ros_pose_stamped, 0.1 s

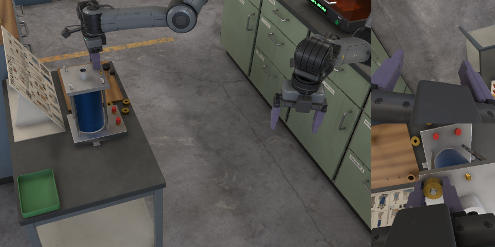R 12 -713 266, 0 0 -100, 88 47 0, 31. L 461 -56 455, 0 0 -100, 0 -100 0, 94. Base. Camera 1310 -266 1191, -74 -6 -67, -11 99 4
right_pose: {position: {x: 0.0119, y: -0.7127, z: 0.2662}, orientation: {x: -0.516, y: -0.856, z: -0.001, w: 0.000}}
right_gripper: {position: 0.0307}
left_pose: {position: {x: 0.4611, y: -0.0560, z: 0.4550}, orientation: {x: 1.000, y: 0.000, z: 0.001, w: 0.000}}
left_gripper: {position: 0.0940}
base: {forward: 0.0000, left: 0.0000, turn_left: 0.000}

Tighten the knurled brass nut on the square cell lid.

right_pose: {position: {x: 0.0123, y: -0.7117, z: 0.2652}, orientation: {x: -0.540, y: -0.842, z: -0.001, w: 0.000}}
right_gripper: {position: 0.0417}
left_pose: {position: {x: 0.4607, y: -0.0554, z: 0.4548}, orientation: {x: 1.000, y: 0.000, z: 0.000, w: 0.000}}
base: {forward: 0.0001, left: 0.0001, turn_left: 0.000}
